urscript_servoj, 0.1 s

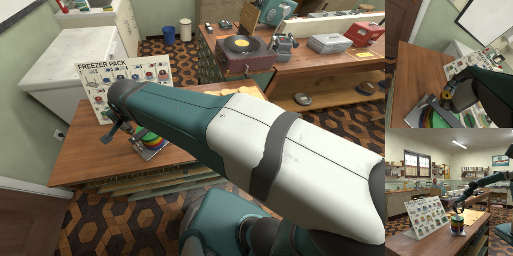R joints -82 8 100 35 0, 119 542 1016, 0 0 -100, 13 99 0, 22, tips 15 29 124, 21 65 126, 4 65 125. Torso joints 481. Base. Head 30 56. Camera 2 208 1421, 49 28 -83, 49 -87 0
servoj([-1.4353, 0.1336, 1.7447, 0.6193, -0.0051])
rq_move(197)
set_thumb([0.015, 0.029, 0.124])
set_index([0.021, 0.065, 0.126])
set_middle([0.004, 0.065, 0.125])
set_torso([0.481])
set_base([0.000, 0.000, 0.0000])
set_head([0.5178, 0.9760])

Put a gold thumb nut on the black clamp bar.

servoj([-1.4467, 0.1400, 1.7388, 0.6130, 0.0037])
rq_move(237)
set_thumb([0.016, 0.039, 0.122])
set_index([0.020, 0.058, 0.124])
set_middle([0.004, 0.060, 0.123])
set_base([0.000, 0.000, -0.0003])
